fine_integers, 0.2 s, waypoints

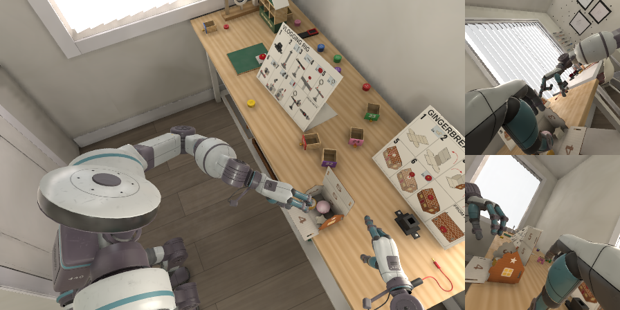R 830 -228 869, 12 62 -78, 36 70 61, 79, tips 21 -9 153, 21 125 154, 9 54 93. L 663 -42 881, 51 -32 -80, -58 56 -59, 56, tips 22 -20 153, 30 -96 154, 6 -96 154. Base. Camera 392 -378 1915, 11 52 -85, 94 -34 -9
82975,-22837,86898,-6038,-28918,-10419,7868,2137,-950,15297,2107,12490,15420,854,5427,9288,66332,-4230,88148,-10913,24567,-7493,5611,2153,-1976,15298,2990,-9604,15430,563,-9649,15416,0,0,0

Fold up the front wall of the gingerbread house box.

85465,-20334,86501,-7583,-28091,-10272,7826,2140,-873,15299,2111,12472,15453,855,5424,9362,65808,-5801,86154,-13037,23280,-7291,5578,2164,-1942,15302,2993,-9586,15428,561,-9720,15417,1,18,-1
